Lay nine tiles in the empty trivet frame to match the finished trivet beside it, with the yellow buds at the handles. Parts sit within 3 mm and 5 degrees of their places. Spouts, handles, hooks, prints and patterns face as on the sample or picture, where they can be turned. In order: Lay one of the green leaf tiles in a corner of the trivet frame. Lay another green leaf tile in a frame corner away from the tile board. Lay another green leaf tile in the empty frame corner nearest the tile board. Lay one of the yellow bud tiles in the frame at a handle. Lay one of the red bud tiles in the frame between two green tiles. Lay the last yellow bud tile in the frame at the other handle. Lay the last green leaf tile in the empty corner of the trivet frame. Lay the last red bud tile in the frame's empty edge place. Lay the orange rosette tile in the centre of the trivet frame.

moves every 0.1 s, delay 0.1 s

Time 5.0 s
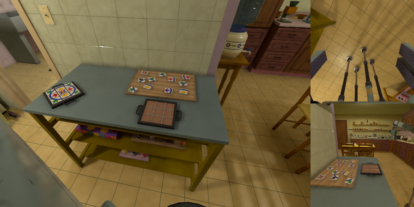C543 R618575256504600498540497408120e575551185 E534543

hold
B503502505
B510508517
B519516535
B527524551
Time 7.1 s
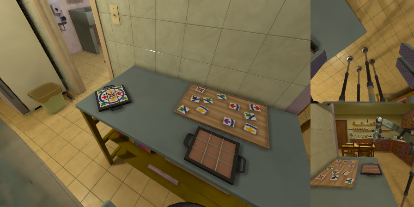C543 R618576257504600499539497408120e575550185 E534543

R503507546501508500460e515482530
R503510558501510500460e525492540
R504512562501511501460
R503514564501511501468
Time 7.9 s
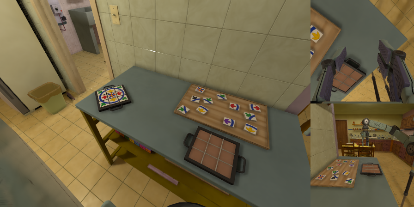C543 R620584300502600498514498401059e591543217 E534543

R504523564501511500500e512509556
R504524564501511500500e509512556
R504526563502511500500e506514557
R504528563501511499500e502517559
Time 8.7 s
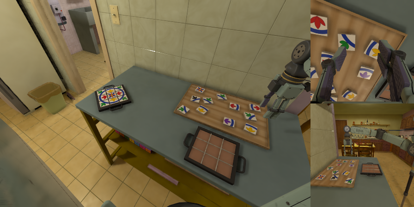C543 R623605351500600499484499401059e595554267 E534543

R502513523501504499500
R502505508501502499500
R501502502
R501501500
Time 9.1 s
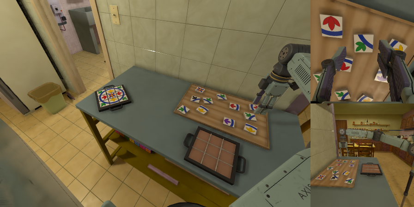C543 R624611363500600499476499403059e592558279 E534543

hold
hold
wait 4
R498504499
R495509498
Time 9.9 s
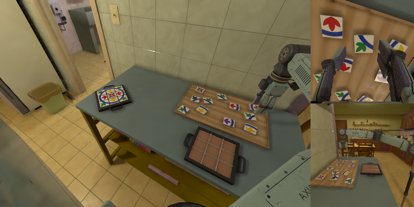C543 R624611363500600500476500403059e592558279 E534543

R495513498
R496515498
R498520499
R499523500
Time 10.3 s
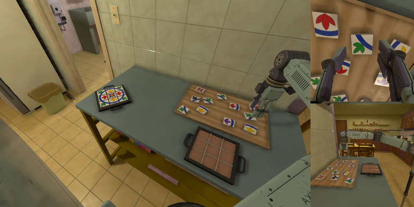C543 R622617362500600500476500403059e593560277 E534543

R500522500
R500516500500500500479
R500509500
R500504500
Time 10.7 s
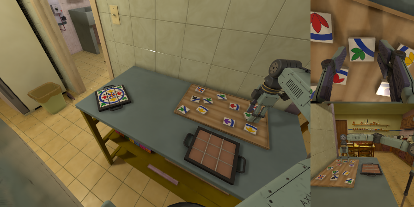C543 R622625362500600500476500403058e595565276 E534543

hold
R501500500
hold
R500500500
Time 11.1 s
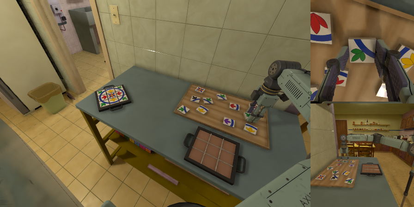C543 R622625362500600500476500403047e595565276 E534543

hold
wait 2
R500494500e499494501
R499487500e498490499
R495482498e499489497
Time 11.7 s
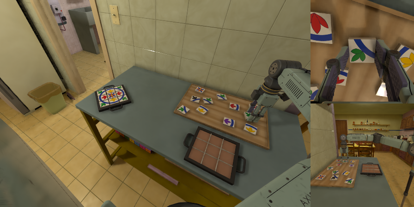C543 R622624362500600500476500403047e595565276 E534543

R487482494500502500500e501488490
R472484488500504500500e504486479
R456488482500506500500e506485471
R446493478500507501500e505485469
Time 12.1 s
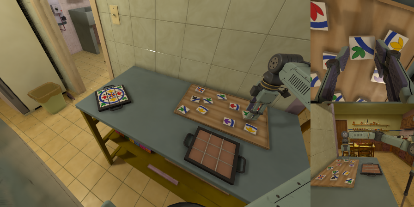C543 R616618360501600500474500404048e595559272 E534543

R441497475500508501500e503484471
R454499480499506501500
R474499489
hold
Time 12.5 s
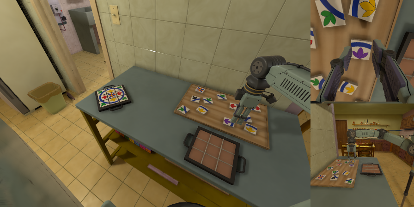C543 R594615350501600500464501407038e597553260 E534543

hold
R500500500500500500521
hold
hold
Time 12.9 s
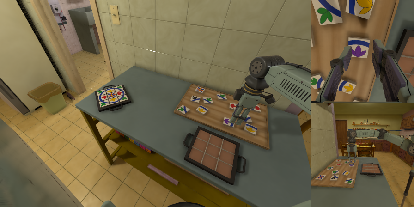C543 R593615350501600500464500407041e597553260 E534543

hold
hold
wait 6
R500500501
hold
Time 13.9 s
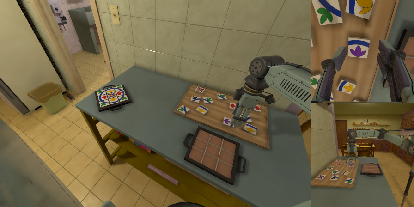C543 R593615350501600500464500407059e597553260 E534543

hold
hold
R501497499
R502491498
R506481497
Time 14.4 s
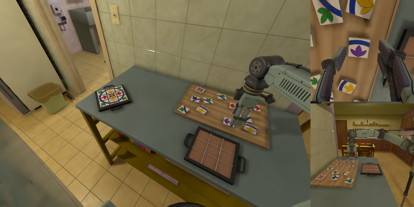C543 R593615350501600500464500407059e597553260 E534543

R509471497
R511467496500500501500e495485497
R511467496
R508476497
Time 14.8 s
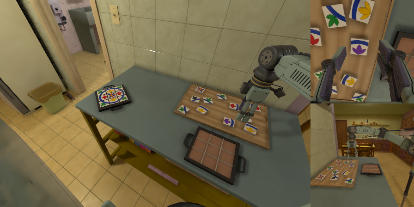C543 R596607349501600500464501407059e596549258 E534543

R504487499
R502495499
hold
R500500500
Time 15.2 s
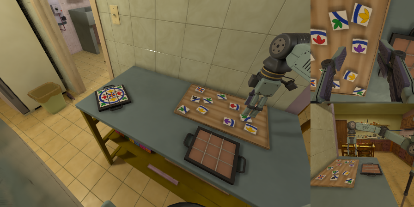C543 R599598348500600500464500407059e595546258 E534543

hold
hold
hold
R502501501500504500500
R504502503500511500500
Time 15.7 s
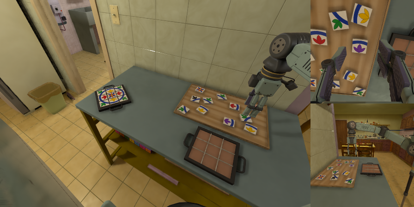C543 R599598348500600500464500407059e595546258 E534543

R509506507500524500500e502508508
R514509510500535500500e502511512
R517514512500543500500e501510513
R518518512500547500500e499506514
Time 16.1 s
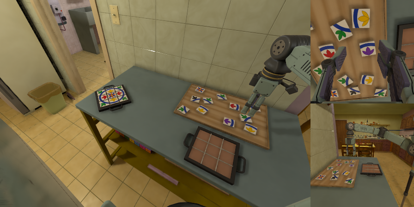C543 R603601351500600500432500427059e595549261 E534543

R518522513500548500500e499507514
R519525513500547500500e498506515
R518526513500546499500
R516526511500542499500
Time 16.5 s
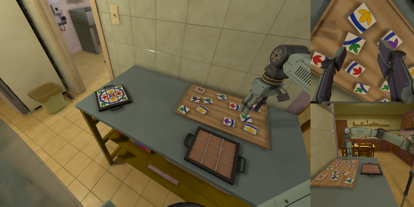C543 R610609356499600500402499478059e594552267 E534543

R511520508500531499500
R507513504500518500500
R503505502
R501501501501502500500
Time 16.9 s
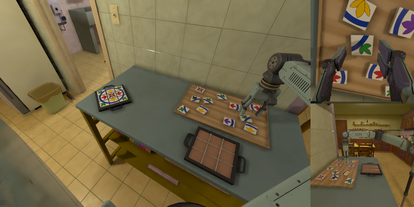C543 R615617359499600499403500525059e594556272 E534543

hold
hold
R500509500
R500517500e501504499
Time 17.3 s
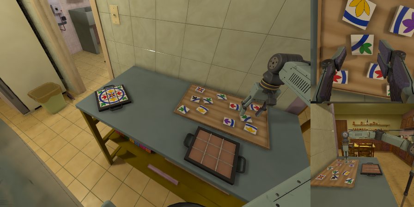C543 R615617359500600500403500525059e594556271 E534543

R499520499
R499514500500500499479
R500509500
hold
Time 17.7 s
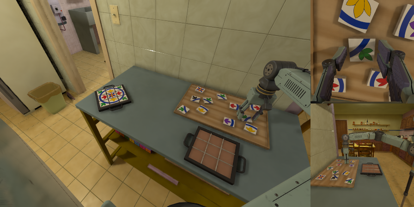C543 R615624359500600500403500525055e595558271 E534543

hold
hold
R500494500
R499487499
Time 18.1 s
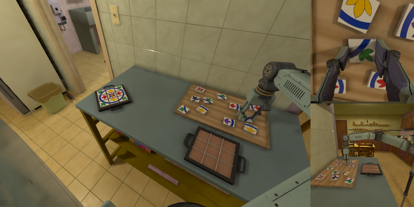C543 R615625359500600500403500525047e595559271 E534543

R495482498
R488482495500501500500
R474485489500504500500e500483485
R460489483500506501500
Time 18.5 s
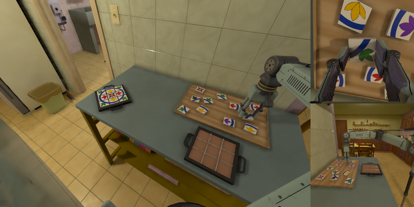C543 R612618358501600500403501526047e595556270 E534543

R450493479499507501500e504493476
R446496478499507501500e504497478
R444499477499508501500e505503480
R446499477500508501500e505506484
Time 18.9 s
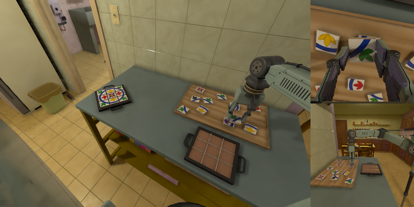C543 R591616350501600500406501535047e596551260 E534543

R445502477500508501500e503503488
R446504478499507501500e500495492
R447506479499507501500e499495496
R453507480499507501500e503510500
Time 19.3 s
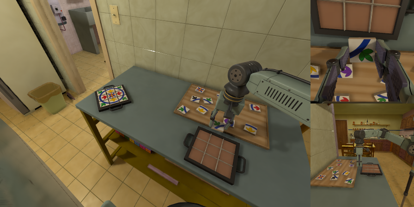C543 R569617340501600500411501545047e597551255 E534543

R465508485500505501500e505515500
R480508492500503501500e503511502
R492504497
R497502499
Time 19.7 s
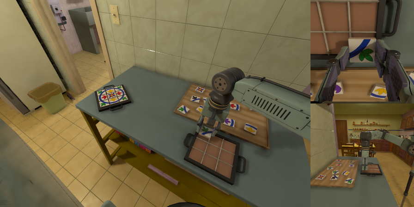C543 R557619335500600500414500551047e598554254 E534543

hold
hold
R500505500
R500510500
R500511500
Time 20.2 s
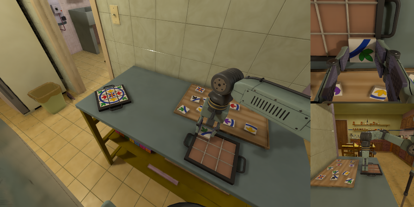C543 R557620335500600500414500551047e598555255 E534543

R500509500
R500506500
R500505500500499500511
hold
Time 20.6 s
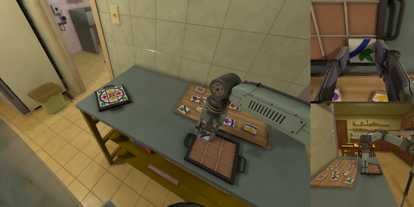C543 R557624335500600500414500551047e599557255 E534543

R500501500500500500500
hold
hold
hold
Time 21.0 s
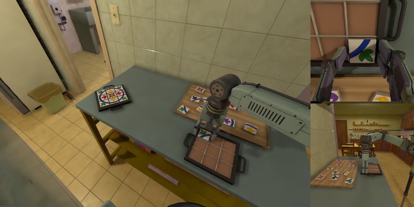C543 R557625335500600500414500551058e599557255 E534543

R500493500
R499485501
R498480505500501500500
R495481513500502500500
R488484529500505500500e490488531
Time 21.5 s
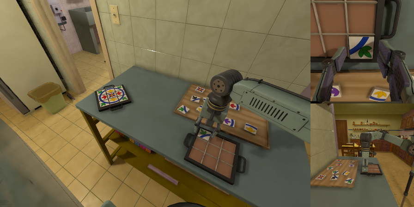C543 R556621335500600500414500551058e598555255 E534543

R480488545500508500500e485489548
R476494555500510500500e480493558
R475499558500511500500e477499558
R476504557500511500500e474503556
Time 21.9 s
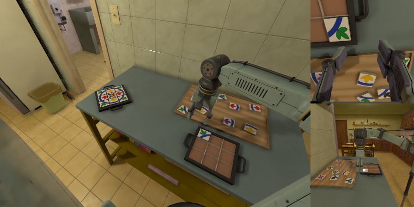C543 R549615352500600500419500559058e593552272 E534543

R477506553501510499500
R484507538501507499500
R491506522
R497504509501502500500
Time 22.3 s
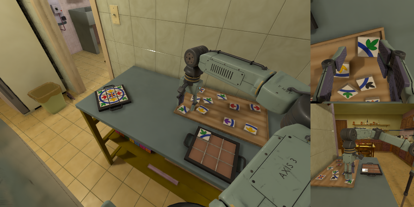C543 R541616371500600499427501569058e582553293 E534543

hold
hold
hold
R501509500
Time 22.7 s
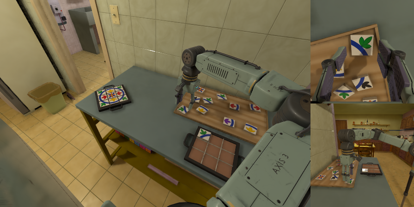C543 R539617375500600500429500571058e581554295 E534543

R501517500
R501520500
R500515500500499501479e502505500
R500509500
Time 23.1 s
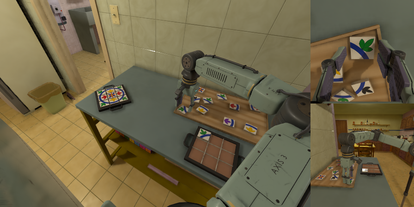C543 R540623374500600500429500571058e582557295 E534543

R500504500500500500500
hold
hold
hold
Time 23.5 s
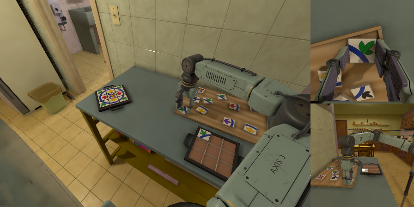C543 R540625375500600500429500570048e582558295 E534543

hold
R500494500
R500487499
R500482495
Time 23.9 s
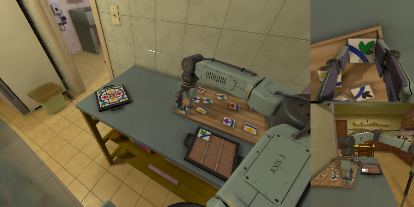C543 R540625374500600500429500570047e582558295 E534543

R501482487500499500500
R502485472500496500500
R503489457500495500500e517487465
R503492446500494500500e520489457
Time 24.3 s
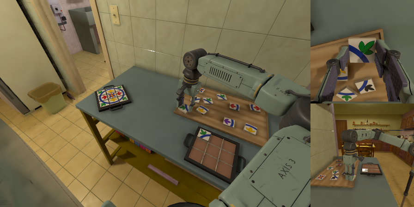C543 R540618371500600500428500569047e584554290 E534543

R503495442499493500500e519491454
R503498440499493500500e518495452
R503500441499493500500e516497451
R503502442499493501500e514500450
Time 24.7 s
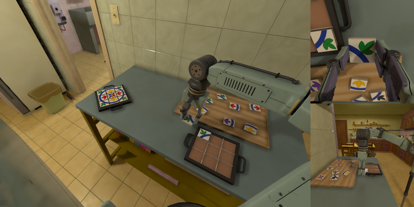C543 R541615346501600501421500562047e592550271 E534543

R504504442498493501500e511502450
R504506443499494500500
R503508449499494500500
R501508463
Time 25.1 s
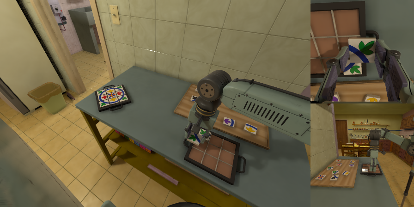C543 R543617323500600501416500554047e597550250 E534543

R500507478499498501500
R500504491499499500500
hold
hold
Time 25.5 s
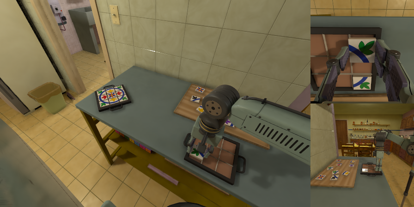C543 R543619312500600500414500551047e598553240 E534543

hold
R500505501
R500510501
R499511501
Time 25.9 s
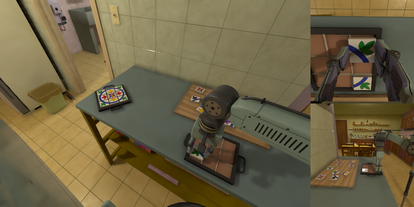C543 R543620312500600500414500551047e599553241 E534543

R499509500
R500507500
R501505500500501500511e500499499
hold
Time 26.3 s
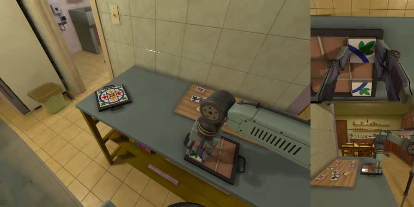C543 R543624312500600500414500550047e599555242 E534543

R500501500500500500500
hold
hold
hold
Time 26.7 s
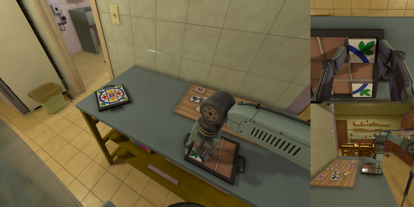C543 R543625312500600500414500551058e599555242 E534543

R500493500
R500485501
R503481506500496500500
R506481513500490500500
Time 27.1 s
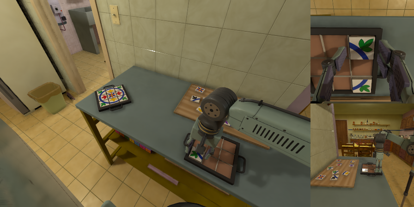C543 R543621313500600500414500550058e599554241 E534543

R513484530500478500500
R519488546500466500500e501509534
R524494557500458500500e500513542
R526497562500454500500e498515546
